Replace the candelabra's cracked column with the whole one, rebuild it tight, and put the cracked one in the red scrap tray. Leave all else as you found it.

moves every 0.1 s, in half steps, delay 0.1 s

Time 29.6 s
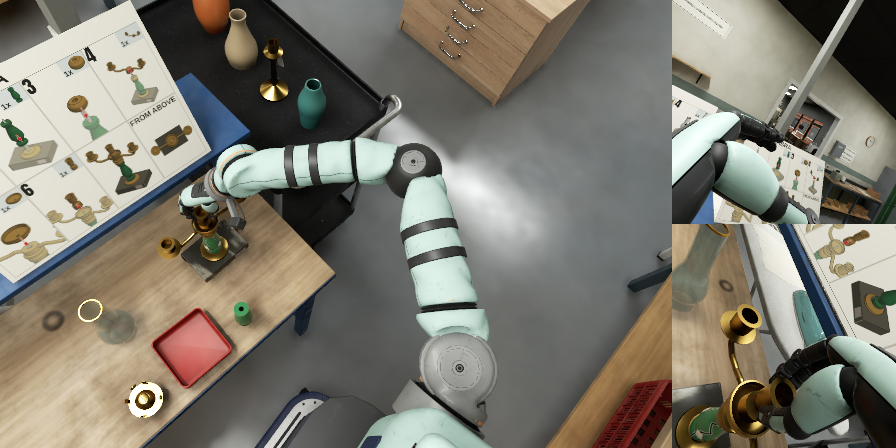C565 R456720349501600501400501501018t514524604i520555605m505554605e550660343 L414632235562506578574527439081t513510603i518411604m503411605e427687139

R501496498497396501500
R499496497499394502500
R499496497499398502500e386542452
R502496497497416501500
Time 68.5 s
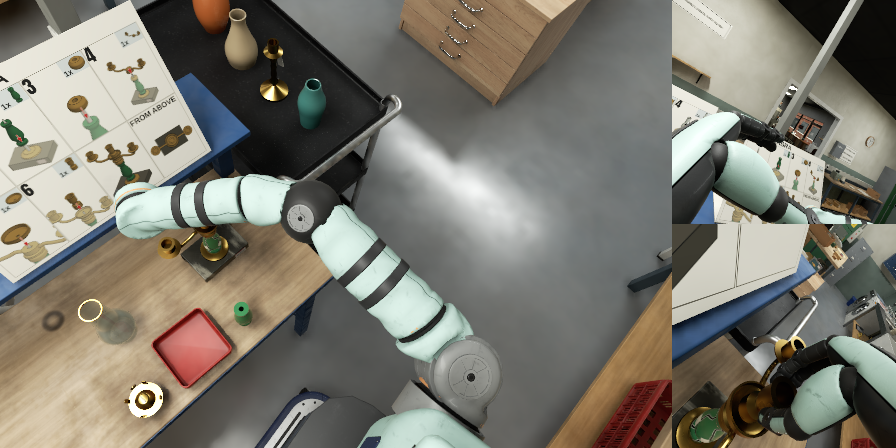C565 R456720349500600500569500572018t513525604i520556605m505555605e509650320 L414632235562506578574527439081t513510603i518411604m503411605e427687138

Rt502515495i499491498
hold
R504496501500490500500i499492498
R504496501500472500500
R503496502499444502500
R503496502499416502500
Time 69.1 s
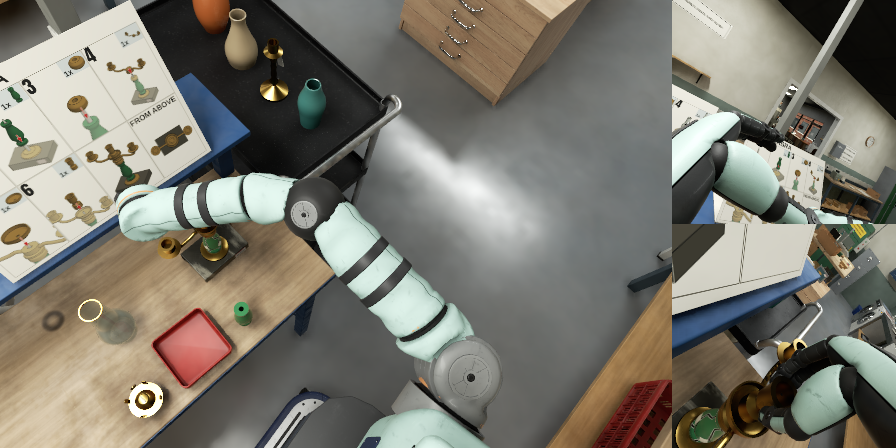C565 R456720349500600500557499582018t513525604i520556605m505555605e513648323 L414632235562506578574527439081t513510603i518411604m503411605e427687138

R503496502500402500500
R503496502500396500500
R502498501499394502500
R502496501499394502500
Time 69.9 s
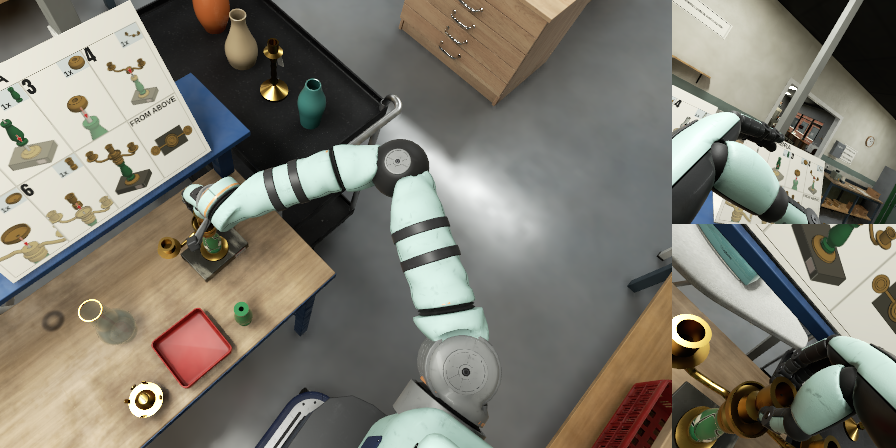C565 R456720349501600500420501559018t514524604i520556605m505554605e547653341 L414632236562506578574527439081t513510603i518411604m503411605e427687138

R501496498499404502500e523544513
R500496500499404502500
R500496500499400502500
R501496498499396502500
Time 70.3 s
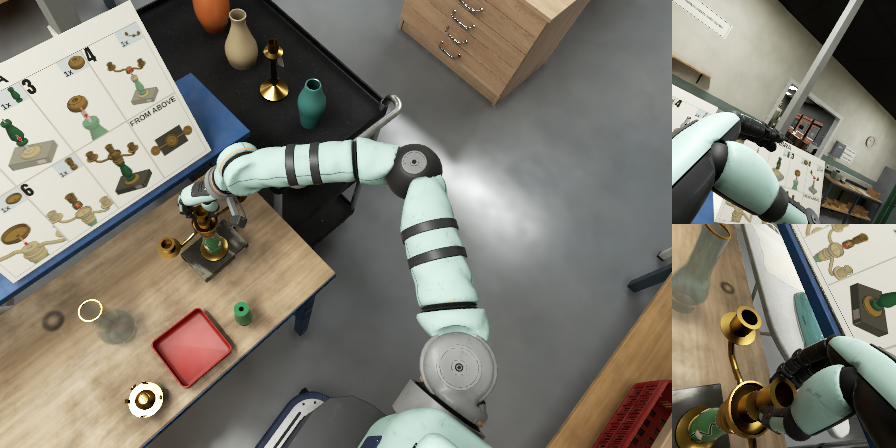C565 R456720350501600500401501490018t514524604i520556605m505554604e549664343 L414632236562506578574527439081t513510603i518411604m503411605e427687139

R501498498499394502500
R499496497500394500500e402550467
R502496497500400500500e383542452
R503498495501416498500e382524440
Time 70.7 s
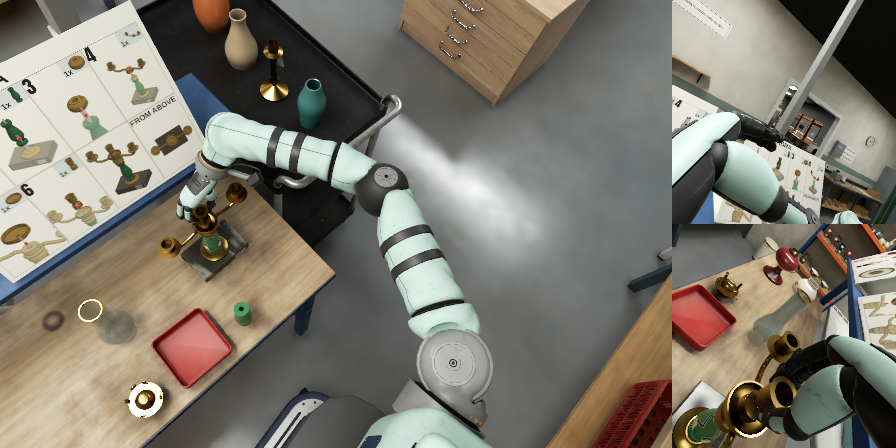C565 R455719350500600500430500429018t514524604i520556605m505554604e536672340 L414632236562506578574527439081t513510603i518411604m503411605e427687139

R503500495501438498500
R506496494502468497500
R506492494
R507492497t499516495m500494498
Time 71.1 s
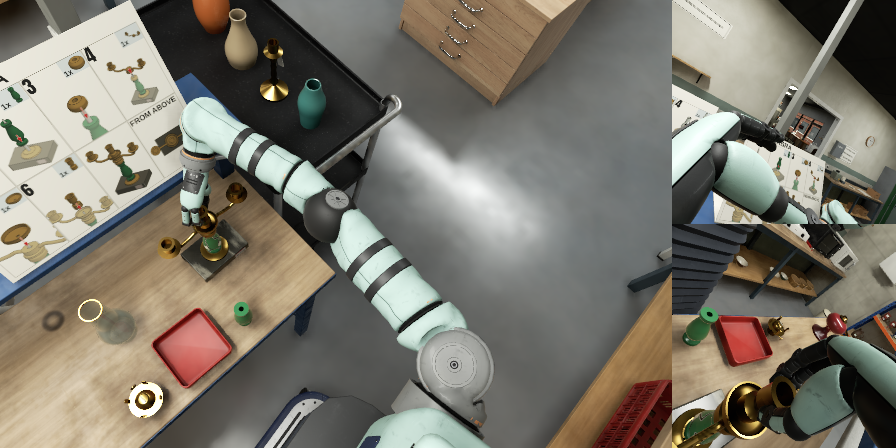C565 R455719349499600499470499405018t514524604i520556605m505554605e518674329 L413632235562506578574527439081t513510603i518411604m503411605e427687139

hold
hold
hold
hold
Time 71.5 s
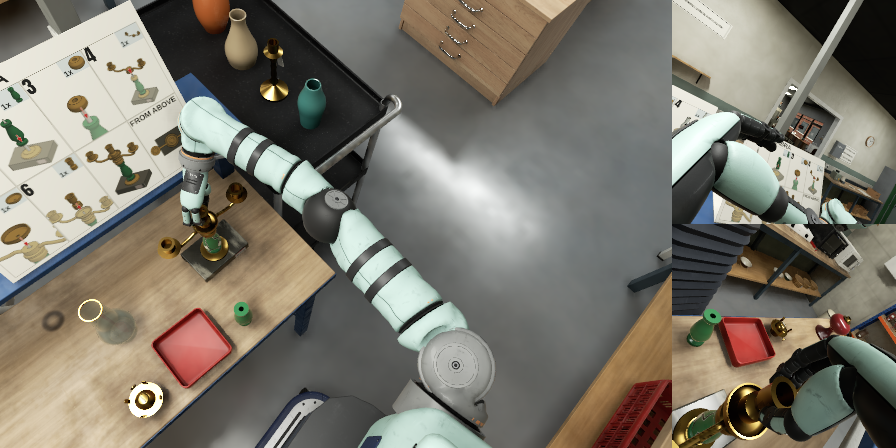C565 R456719349500600500470500405018t512525604i520556605m505555605e517674329 L414632235562506578574527439081t513510603i518411604m503411605e427687139

hold
R507496497
hold
hold
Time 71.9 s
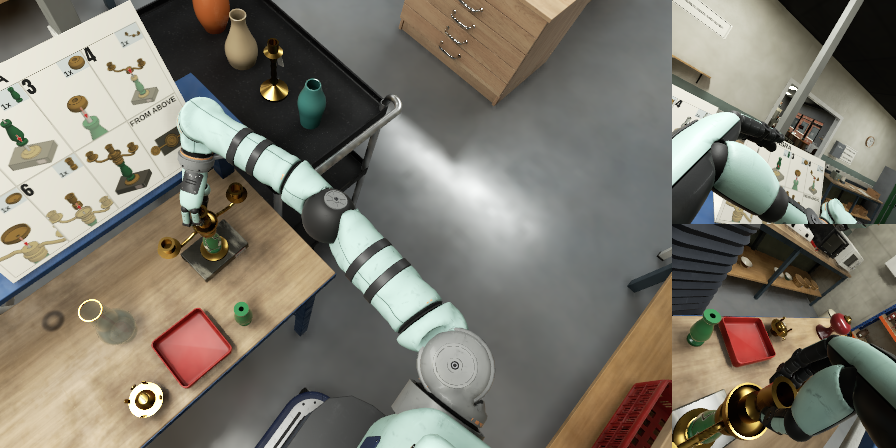C565 R455719349500600500470500405018t512525604i520556605m505555605e518674329 L414632235562506578574527439081t513510603i518411604m503411605e427687139

Rt502515496m500492497
hold
hold
R505490496e497506498
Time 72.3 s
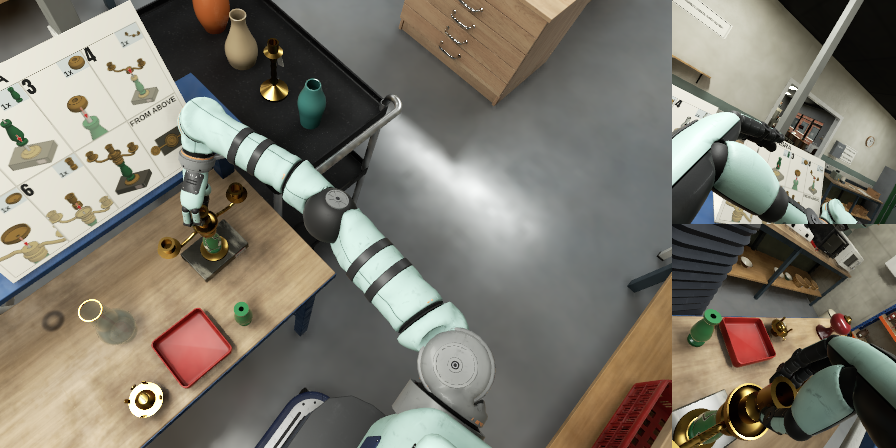C565 R456719349500600500470500405018t513524604i520556605m506555605e518674329 L414632235562506578574527439081t513510603i518411604m503411605e427687139

R505484496
R504482498
R504482498
R505486496
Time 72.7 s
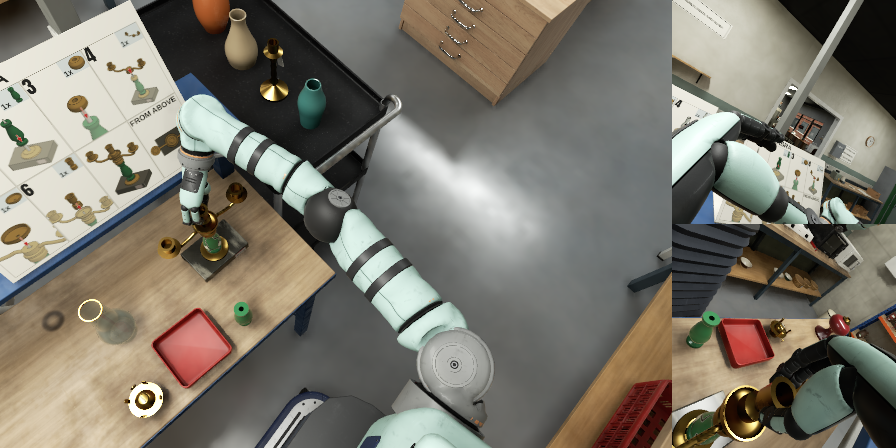C565 R456717349500600500470500405018t513524604i520556605m506555605e518674330 L414632235562506578574527439081t513510603i518411604m503411605e427687139

hold
hold
R506496483500508500500t502516495
R511498464500518500500e562538533
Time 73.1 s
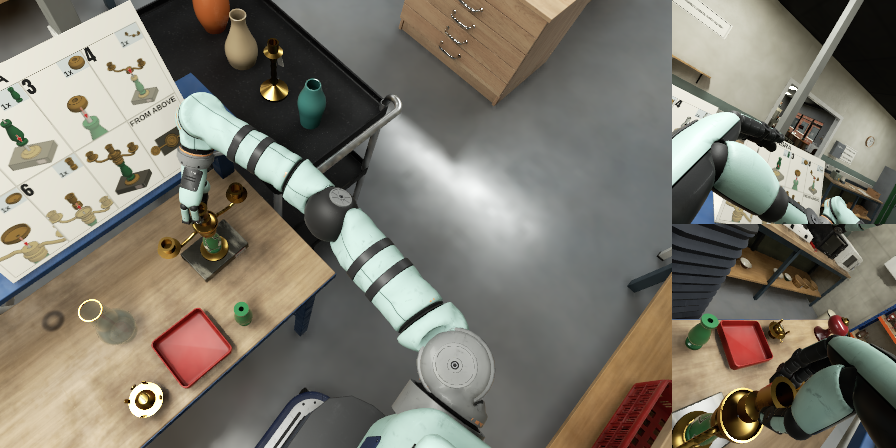C565 R456715349500600500470500405018t513524604i520556605m506555605e518674330 L414632235562506578574527439081t513510603i518411604m503411605e427687139

R518506454499526502500
R517514452499532502500
R514524457497534501500
R511530464497534501500
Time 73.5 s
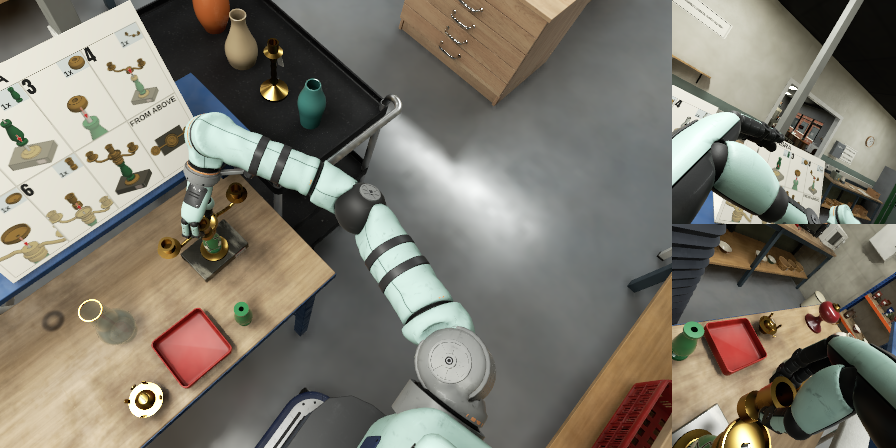C565 R458718339500600501450501413018t513524604i520556605m506555605e537684338 L414632235562506578574527439081t513510603i518411604m503411605e427687139

R509538472499534502500
R505542477499534502500
R506544483499534502500
R507546486499534502500
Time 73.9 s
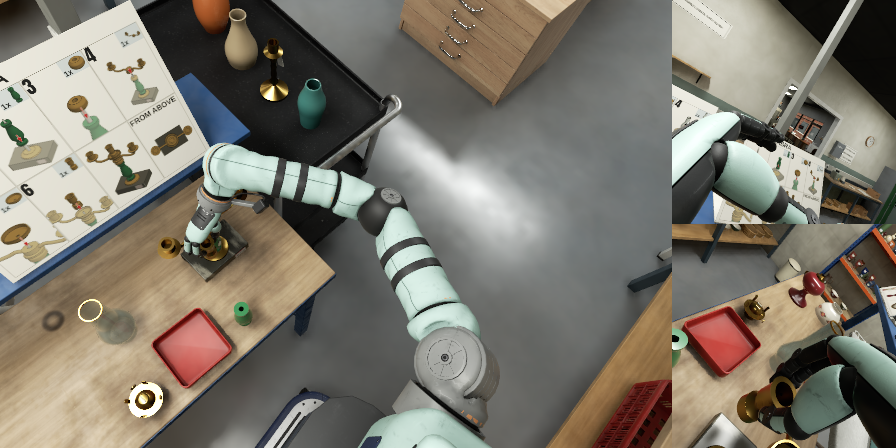C565 R459726334500600501432501427018t513524604i520556605m506555605e544689339 L414632235562506578574527439081t513510603i518411604m503411605e427687139

R507548486500534500500
R507548486498534499500
R505548484500534500500
R505546484500534500500
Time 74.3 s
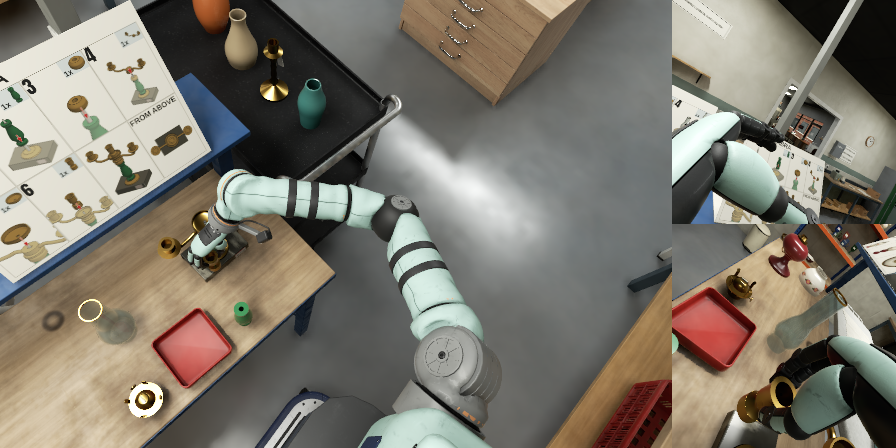C565 R460738331501600500413501450018t513524604i520556605m506555605e552697338 L414632235562506578574527439081t513510603i518411604m503411605e427687139

R505546484499532502500
R505546484499532502500
R505548484502534501500
R507552486502532501500
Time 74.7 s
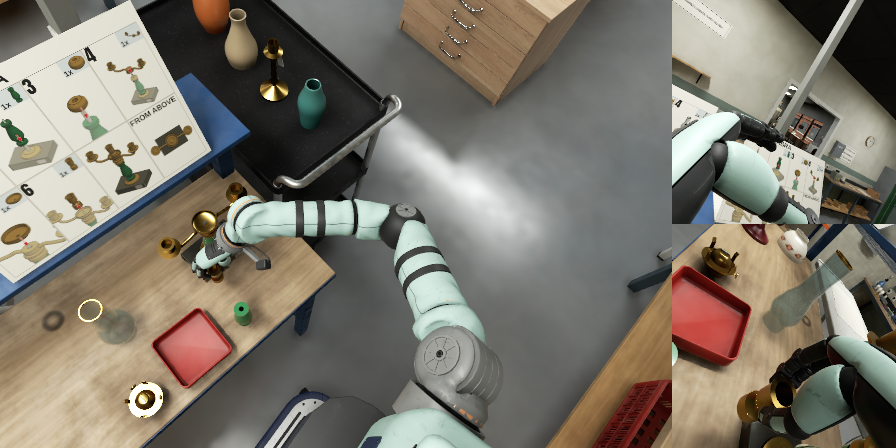C565 R461749327501600500403500474018t513524604i520556605m506555605e556703336 L414632235562506578574527439081t513510603i518411604m503411605e427687139

R505556489500526500500t503516495
R503554492500518500500
R503542495
R504526498
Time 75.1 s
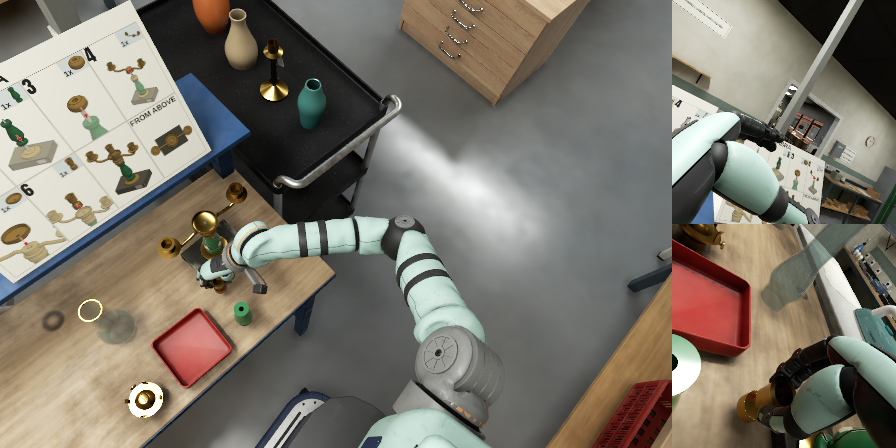C565 R461762325501600500400501491018t514524604i520556605m506554605e557709333 L414632235562506578574527439081t513510603i518411604m503411605e427687139

R503510499
R503500499502502501500
hold
R503498499500500500500
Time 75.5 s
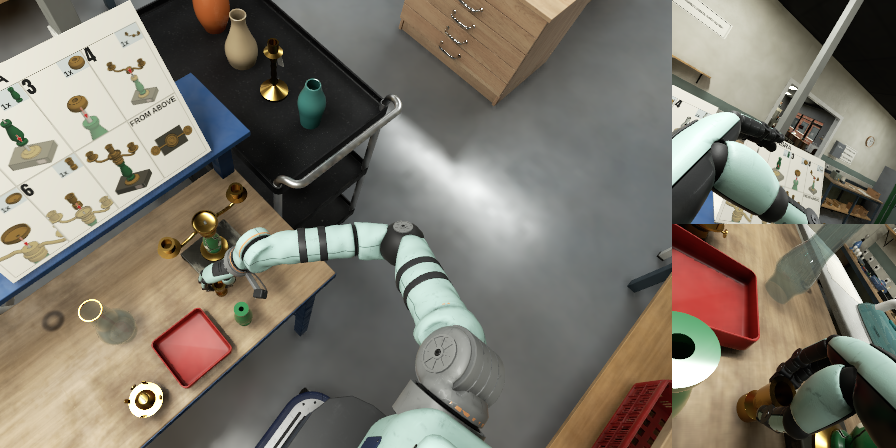C565 R462764325500600500400500491018t515524604i520556605m506554605e557710332 L414632235562506578574527439081t513510603i518411604m503411605e427687139

hold
hold
Rt500516495
hold
R502498501
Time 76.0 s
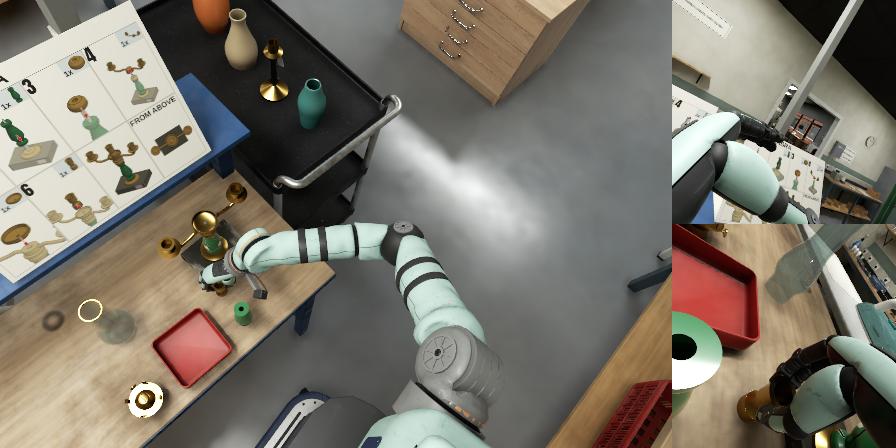C565 R462764325500600500400500491018t515524604i520556605m506554605e557710332 L414632235562506578574527439081t513510603i518411604m503411605e427687139

R501498503
hold
hold
Rt500512496i499494498m499495498
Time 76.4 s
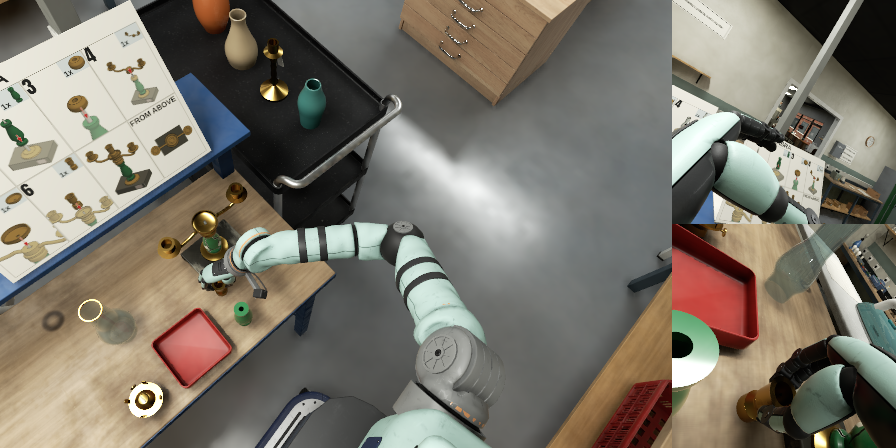C565 R461764325500600500400500491018t514524604i520556605m506554605e557710332 L414632235562506578574527439081t513510603i518411604m503411605e427687139

Rt500504499i500498499m500498499
Rt500499500i500501500m500501500
Rt500499500i500501500
Rt500498500i500502500m500502500
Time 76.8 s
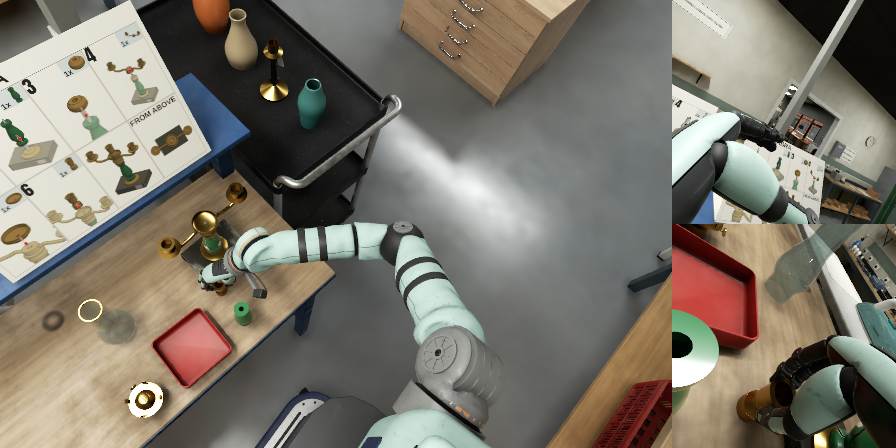C565 R461764325500600500400500491021t515523604i521557605m506555605e557710332 L414632235562506578574527439081t513510603i518411604m503411605e427687139

Rt500498500i500503500m500503500
Rt500494500i500506500m500507500
Rt499489500i500511500m500512500
Rt499484500i500515500m500516500
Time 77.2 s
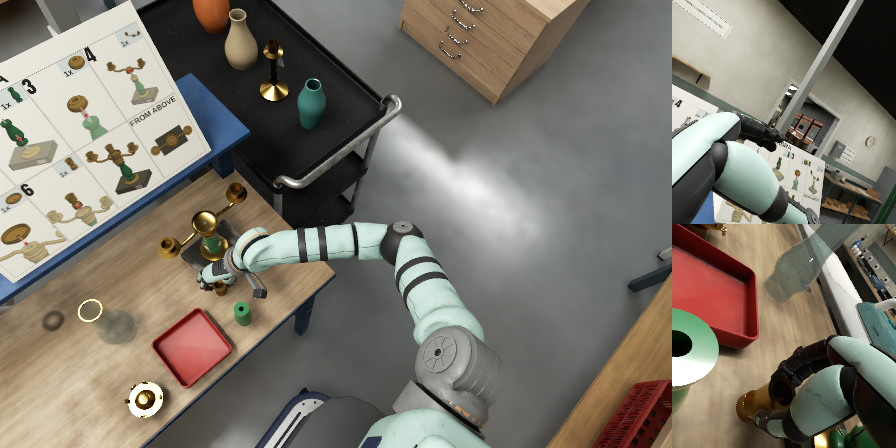C565 R461765326500600500400500491029t514519604i521561605m506560605e557710332 L414632235562506578574527439081t513510603i518411604m503411605e427687139

Rt499483500i499516500m500517500
Rt499488500i499510500
hold
hold
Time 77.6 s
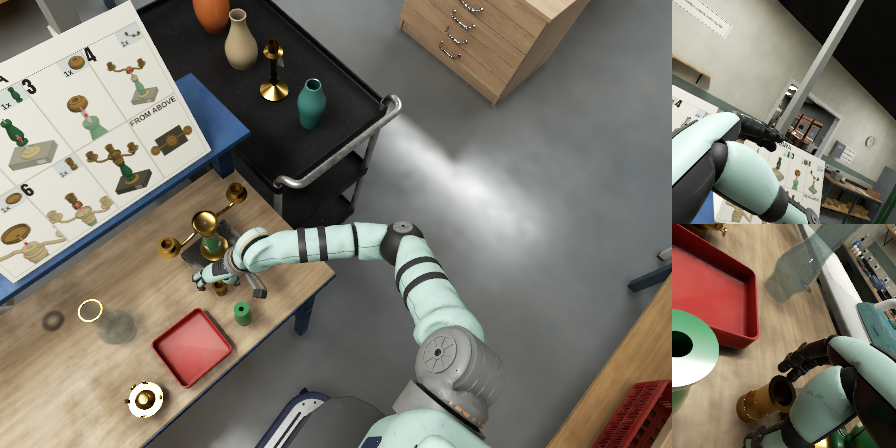C565 R461764325500600500400500491065t513501605i520578605m506578605e557710332 L414632235562506578574527439081t513510603i518411604m503411605e427687139

hold
R501494498
R501476498
R502454501499502502500
R503438507496514502500
